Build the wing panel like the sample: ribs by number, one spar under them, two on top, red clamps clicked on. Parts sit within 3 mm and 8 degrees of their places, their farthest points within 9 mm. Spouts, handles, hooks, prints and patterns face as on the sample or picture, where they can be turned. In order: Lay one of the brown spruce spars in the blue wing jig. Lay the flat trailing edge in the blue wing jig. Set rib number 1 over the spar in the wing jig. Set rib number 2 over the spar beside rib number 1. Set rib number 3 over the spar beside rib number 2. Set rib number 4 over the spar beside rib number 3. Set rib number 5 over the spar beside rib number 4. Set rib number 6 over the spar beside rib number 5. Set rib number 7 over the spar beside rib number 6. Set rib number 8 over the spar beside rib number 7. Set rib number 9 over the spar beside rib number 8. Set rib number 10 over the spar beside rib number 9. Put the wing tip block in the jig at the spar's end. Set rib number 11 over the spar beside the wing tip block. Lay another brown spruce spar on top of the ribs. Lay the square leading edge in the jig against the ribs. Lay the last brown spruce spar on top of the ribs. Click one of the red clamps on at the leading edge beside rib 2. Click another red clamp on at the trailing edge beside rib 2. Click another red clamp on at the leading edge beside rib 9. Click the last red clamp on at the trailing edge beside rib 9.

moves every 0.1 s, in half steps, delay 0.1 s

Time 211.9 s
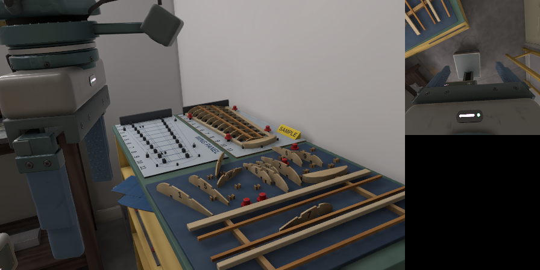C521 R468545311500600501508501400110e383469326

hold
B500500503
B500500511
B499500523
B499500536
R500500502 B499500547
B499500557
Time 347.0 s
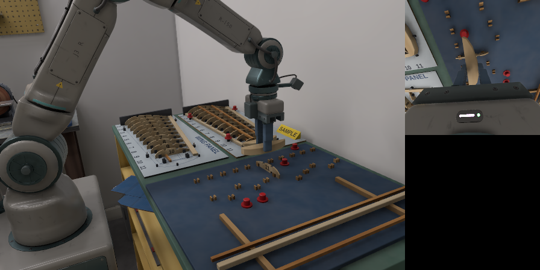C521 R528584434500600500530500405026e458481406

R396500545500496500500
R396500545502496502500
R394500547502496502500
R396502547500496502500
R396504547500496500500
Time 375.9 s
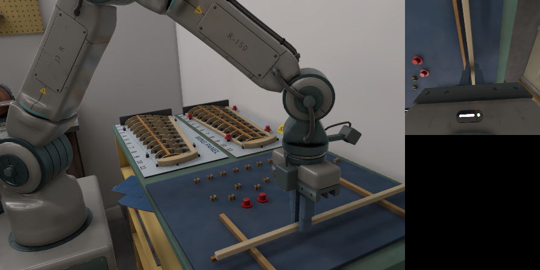C521 R534593363500600501538501408009e464484380

R442466588500522500500
R434482599500526500500
R434492601500528500500
R434498599500528500500
R434500599502526500500
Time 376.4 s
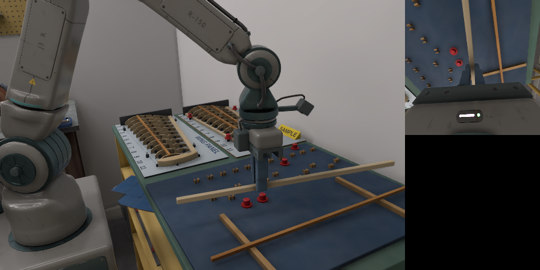C521 R518585387500600500516500401009e448475390

R434500599502526500500
R434500601502526500500
R434500601500526500500
R434500601500528500500
R434500599500528502500
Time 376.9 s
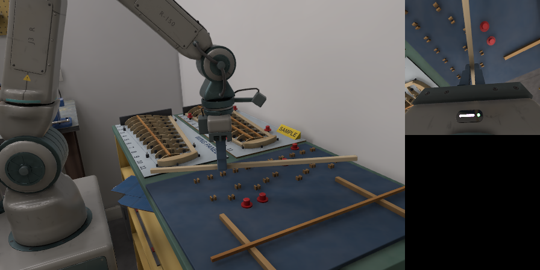C521 R501585412501600500493500400009e435470396

R434500601502528502500
R434500601502526500500
R432500601502526500500
R434500599500528500500
R434500599500528500500
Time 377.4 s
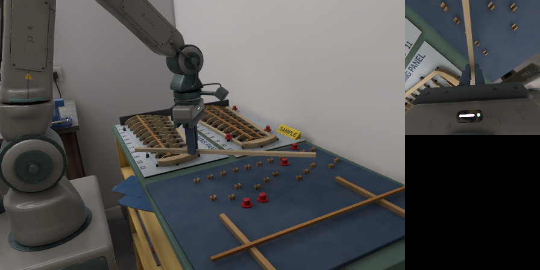C521 R484585437500600500470500405009e428469400

R434500601502528500500
R434500601502528500500
R434500601502528500500
R434500601500528500500
R434500601500526500500
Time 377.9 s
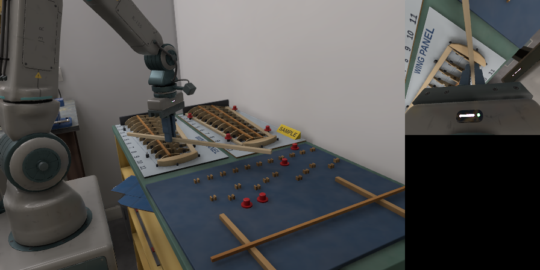C521 R469585460500600500450500414009e427470407

R434500599502526500500
R434500599502528500500
R434498599502528502500
R434500601500528502500
R434500601500528500500
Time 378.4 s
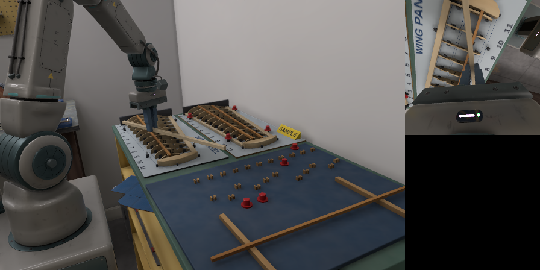C521 R450585488499600499429499430009e428473420

R434500599502528500500
R434502599502526500500
R434506599502526500500
R435514597500526500500
R445530581502522500500
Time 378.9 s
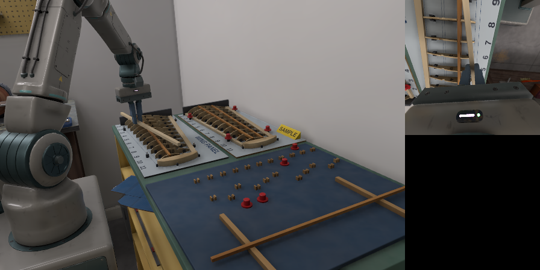C521 R435585511499600499416499446009e426480437

R460546561502516500500
R481546533502510500500
R492536511
R500520500
R500508498
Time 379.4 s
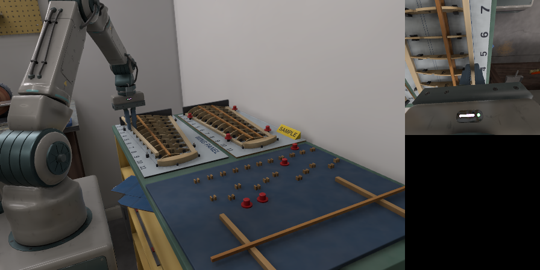C521 R426595524499600500409499458009e423489450

R502502500
hold
hold
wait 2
R498512498
R498524498
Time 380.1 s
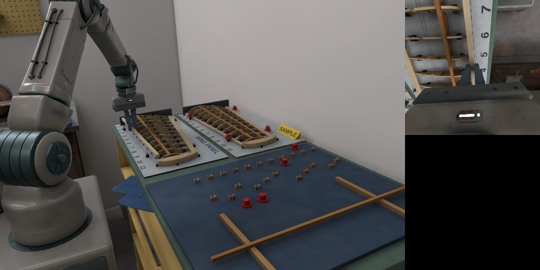C521 R426596524499600500409499458009e423489450

R500526500498500500500
R500518500
R500514500
R500512500
hold
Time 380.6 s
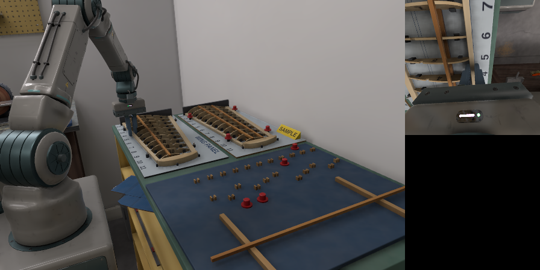C521 R426601524499600499409499458009e423491453

hold
hold
R502500498500500500510
hold
hold
hold
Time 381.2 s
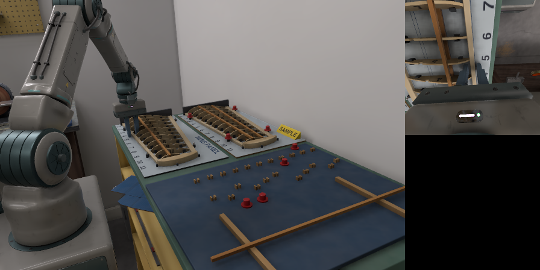C521 R426602524499600499409499458019e423491453

R498494500
R500480500
R503458496
R508434487500498500500
R523430467500490500500
R545442440500482500500
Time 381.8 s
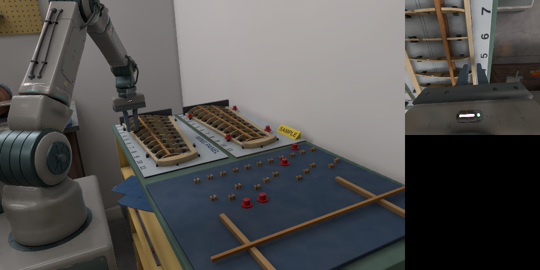C521 R427594523499600499410499457019e423488449

R563464417500476500500
R571480408500474500500
R571490406498474500500e523468431
R571496406498474500500
R571500406500474500500
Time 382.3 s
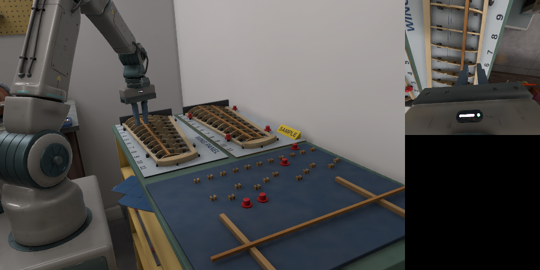C521 R442585504500600500420499440019e427478432

R571500406500472500500
R571500406498472500500
R571500406498474500500
R571500408500474500500
R571500408500472500500
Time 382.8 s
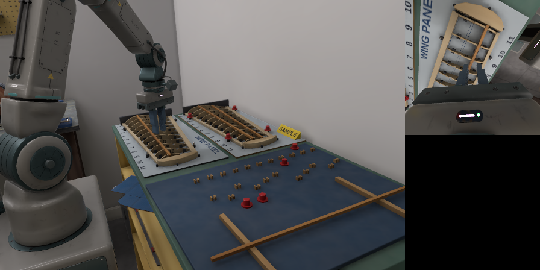C521 R460585480500600500436499423019e429473417

R571498406498472500500
R571498406498474498500
R571500406500474498500
R571500406500472500500
R571500406498472500500
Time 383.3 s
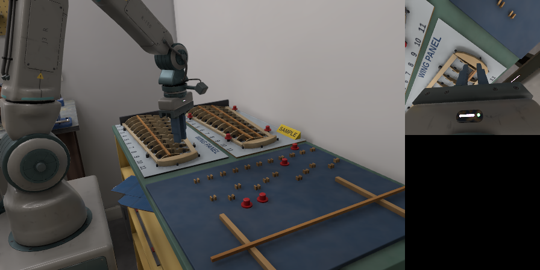C521 R478585457500600500456500410019e430470407

R571500406498472500500
R571500408500474500500
R571500406500474500500
R571500406498472500500
R571500406498472500500
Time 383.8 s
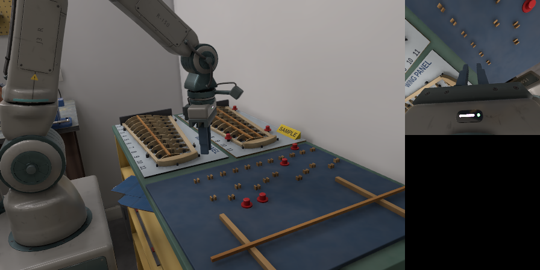C521 R496585433500600501478501402019e435471401

R571500408500472500500
R571500406500474500500
R571500406498474500500
R571500406498472500500
R571500408500472500500
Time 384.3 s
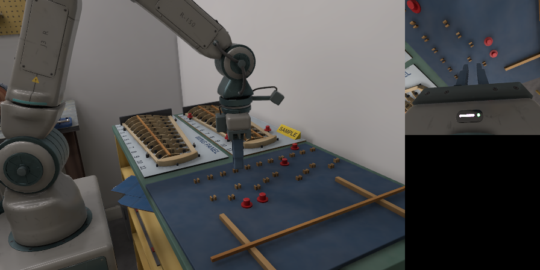C521 R514585409500600500502500400019e445473396

R569498407500472500500e548522461
R571500408500474498500
R571504406500474498500
R566510411500474500500
R559516420498476500500
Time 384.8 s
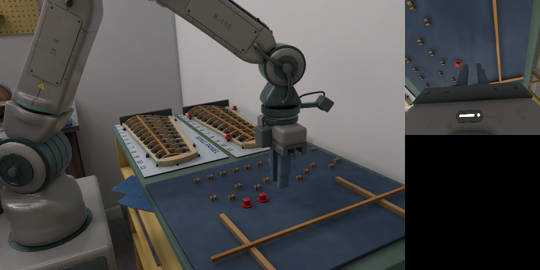C521 R532585385500600501526501403019e457480387

R545520440498482500500
R528520464500490500500
R513516484500496500500
R505510495
hold
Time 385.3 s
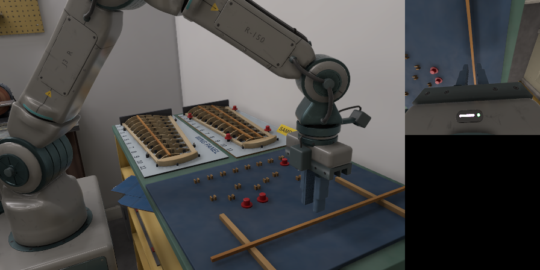C521 R542590372499600501539501408019e467486380

hold
hold
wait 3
R500522500
R500542500
R500544500
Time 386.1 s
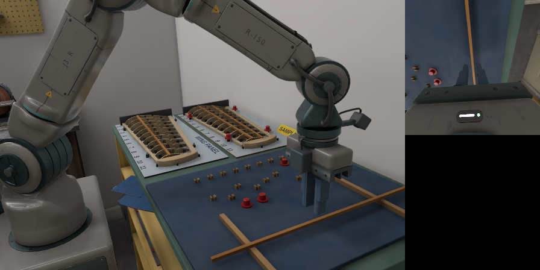C521 R543591372500600501538501408019e468487380

R500530500
R500518500
R500512500
hold
hold
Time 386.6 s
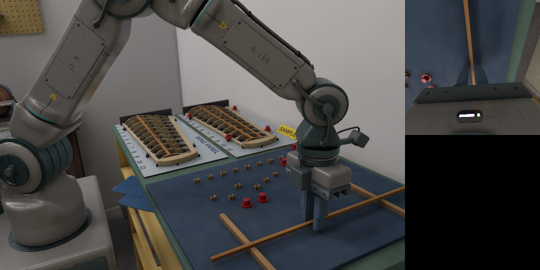C521 R543599372499600501538501408019e471490380

hold
R500500500500500500481
hold
hold
hold
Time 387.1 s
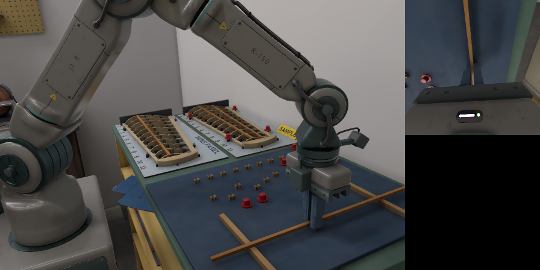C521 R543599372499600501538501408005e471490380

R500492500
R500480500
R495464509500502498500
R484448526500508500500
R470444552500516500500
R458454577500524500500
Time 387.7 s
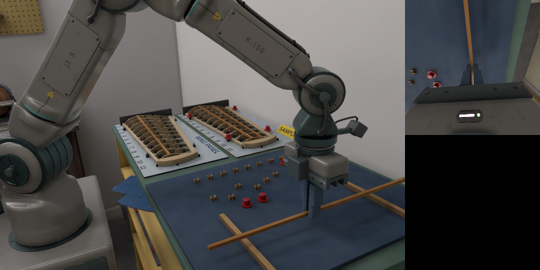C521 R542594373500600501537501407005e467486381

R447472593500528500500
R445486599500530500500
R442494600500530502500
R442498600500530502500
R442500600500530500500
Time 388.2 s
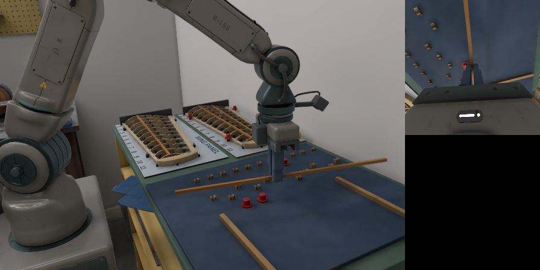C521 R529586396500600500513500401005e455478392

R442500600502532500500
R444500601502532500500
R444500601502532500500
R444502601500530500500
R442500600500530500500
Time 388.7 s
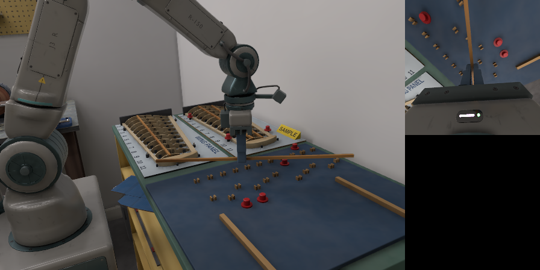C521 R515586419500600500488500401005e446475401

R442500600500532500500
R442500600502532500500
R442500600502532500500
R445500599502530502500
R445500599500530502500
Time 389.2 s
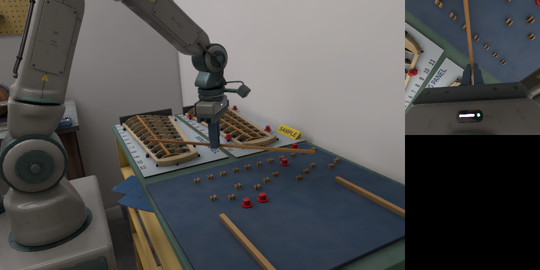C521 R499586447500600500459500409005e440474409

R444500601500532500500
R442500600502532500500
R442500600502532500500
R442498600502532500500
R442500600500530500500
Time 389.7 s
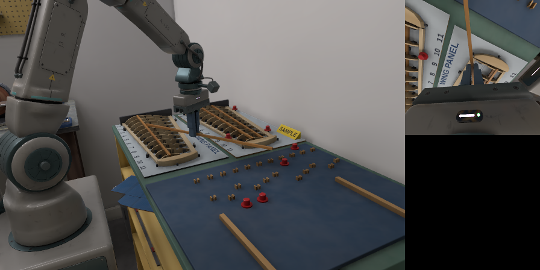C521 R485586472499600500436500423005e437475419

R442500600500530500500
R443500599502532500500
R443500599502532500500
R443500599502532500500
R444504601502530500500
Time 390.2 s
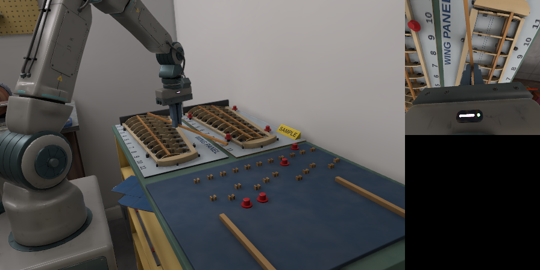C521 R470586498499600500417500444005e434480432

R444510601502530500500
R448522589502528500500
R459538571500522500500
R475542545500514500500
R489536521
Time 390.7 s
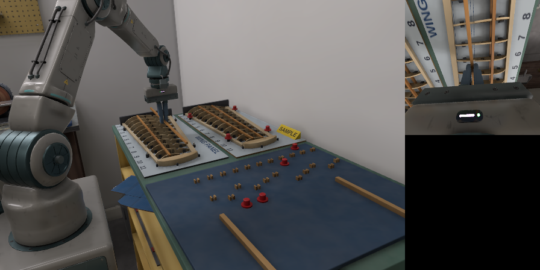C521 R456590521499600501406499465005e430489448

R497522506502502500500
R502510498
R502504498
hold
hold
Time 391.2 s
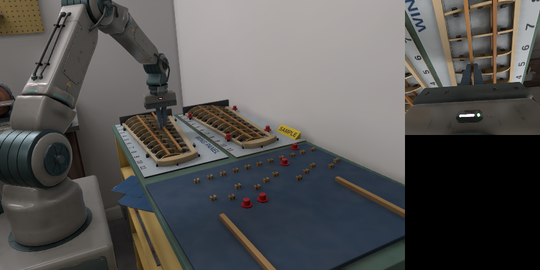C521 R455596524499600501405499468005e430492451

R500500500
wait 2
R500504500
R500510502
R500512502
R500512500
R498514498
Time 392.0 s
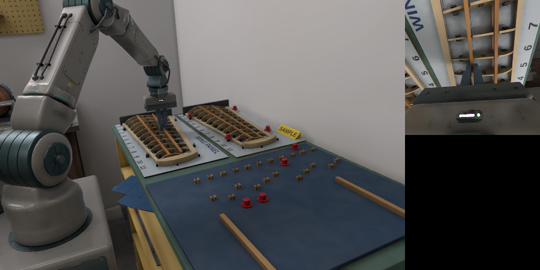C521 R455598524499600501405499468005e430493452

R500518498
R500508500
R500502500
R500500500e507500497
hold
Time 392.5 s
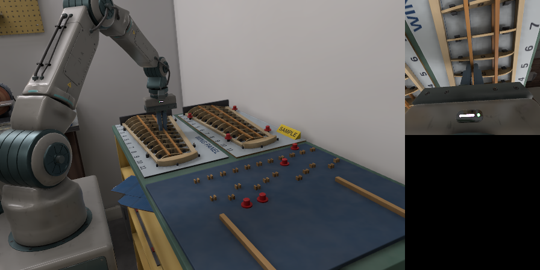C521 R455599524499600501405499468005e430493453

hold
hold
R500500500500500500519
hold
hold
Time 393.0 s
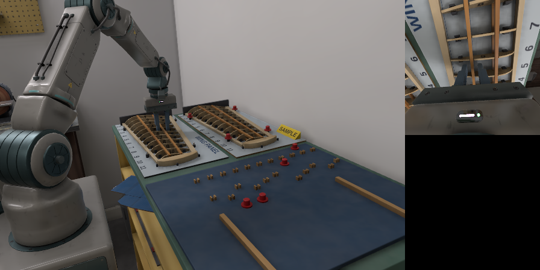C521 R455599524499600501405499468024e431493452

hold
R500494500
R500482498
R509462493500496500500
R524444485500492500500
R548442475500482500500
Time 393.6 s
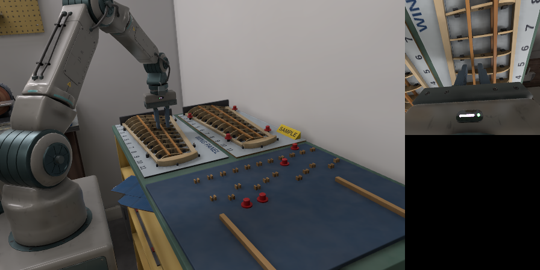C521 R456594523499600501406499467024e431491451

R575454461500474500500
R593472449498466500500
R601486445498464500500
R603494445500462500500
R603498445500462500500
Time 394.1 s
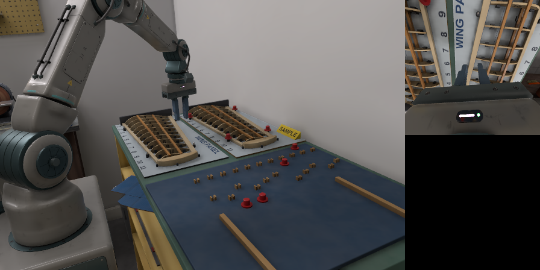C521 R476585512499600501417499444024e439488442

R603500445500462498500
R601502445498462498500
R601500447498462500500
R601500447500462500500
R603500445500462500500
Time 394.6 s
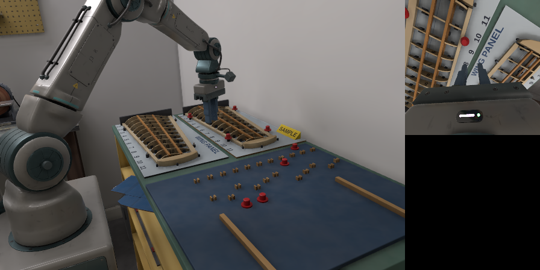C521 R503585499499600500441500419024e451490436

R602500443500462500500
R601500445500462500500
R601500447500462498500
R601500445498462498500
R601500447500462500500
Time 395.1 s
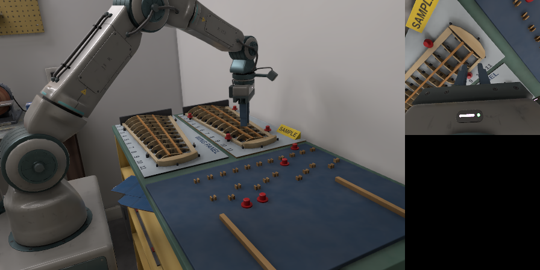C521 R529585485499600501471500404024e465496430

R601502447500462500500e563548473
R601504445500464500500e563554473
R595510448500466498500e560556479
R586516454500468498500
R564520465500476500500
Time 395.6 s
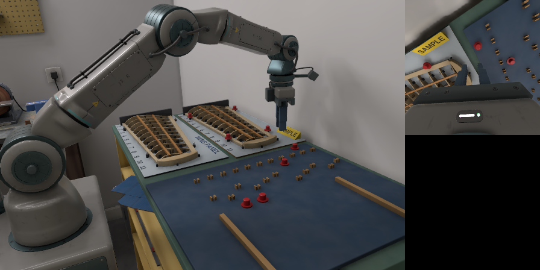C521 R554586472499600501502501400024e481508424

R538520479500486500500
R517516494
R504510499500498498500
hold
hold
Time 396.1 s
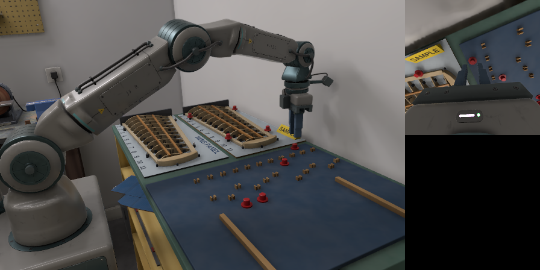C521 R561591468499600501512501401024e487516423

R500500500
hold
hold
hold
R500522500
R502544500498502500500
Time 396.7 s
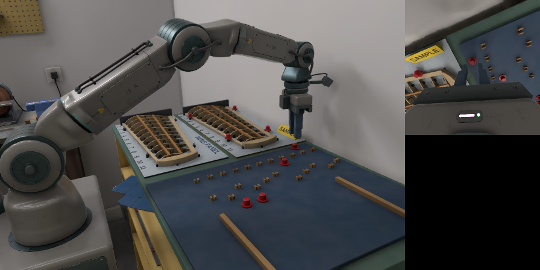C521 R561591468500600501512501401024e487516423

R502550500
R502534502500502500500
R498518500
R500510498
hold
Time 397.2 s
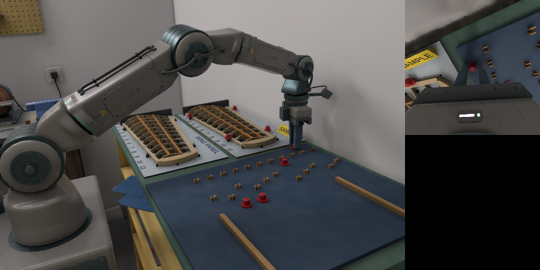C521 R561600468500600500510500401024e488519424

hold
hold
R500498500500500500476
hold
hold
hold
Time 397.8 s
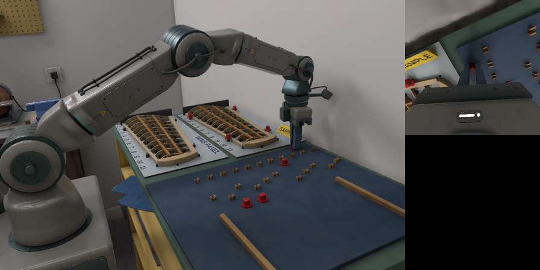C521 R561600468500600500510500401013e488519424

R498498500
R498488500
R498472502
R487450506
R471436516
R441442531
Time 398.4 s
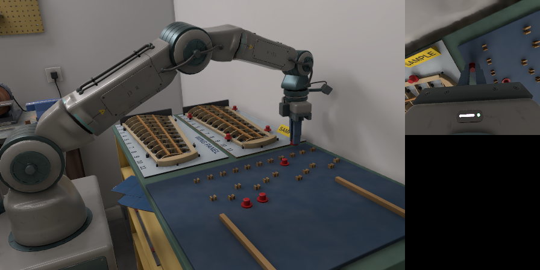C521 R561595468500600500510500401013e487517424

R414460544
R399480551
R397488553
R397496553
R397500555
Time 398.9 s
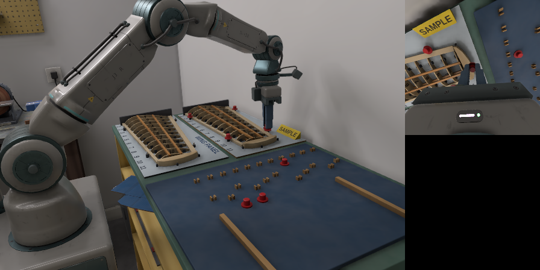C521 R540586479500600500510500401013e474501426

R397500555
R397500555
R397500553
R397500553
R397500555500498500500
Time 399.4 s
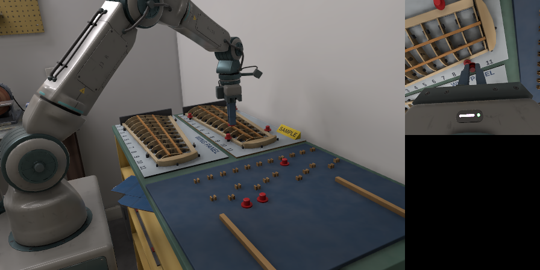C521 R514586493500600500510500401013e461492430

R397500555e463486517
R397498553
R399500551
R397500553
R397500555
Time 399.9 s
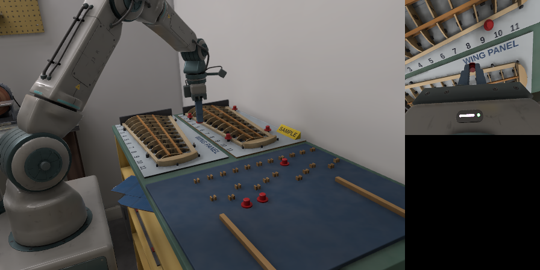C521 R487585506500600500511500401013e451489435

R397498555502500502500
R397500555
R397500553
R397500553500498500500
R397498553
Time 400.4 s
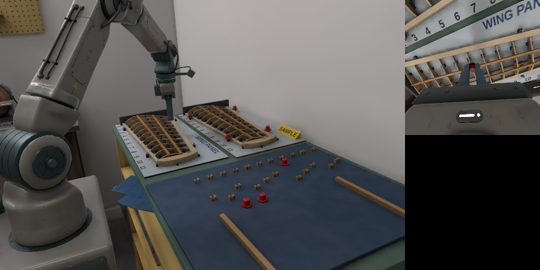C521 R461585520499600500511500401013e441489442

R397500555
R397500555
R397502553
R397506553
R399514551
